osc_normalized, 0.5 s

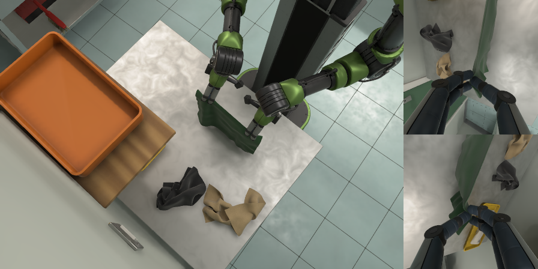R 367 -88 1001, 50 0 -87, 79 41 45, 0, tips 0 -8 144, 12 3 146, -12 2 147. L 365 109 1003, 45 0 -89, -89 0 -45, 0, tips 0 8 145, 12 -4 147, -12 -3 147. Base. Camera 729 210 2141, -21 -19 -96, -66 75 0

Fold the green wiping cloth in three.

[0.073, 0.001, -0.036, 0.010, 0.011, -0.018, 1.00, 0.000, 0.000, 0.000, 0.000, 0.000, 0.000, 0.000, 0.000, 0.000, 0.076, 0.004, -0.041, 0.004, -0.029, -0.001, 1.00, 0.000, 0.000, 0.000, 0.000, 0.000, 0.000, 0.000, 0.000, 0.000, 0.000, 0.000, 0.000]
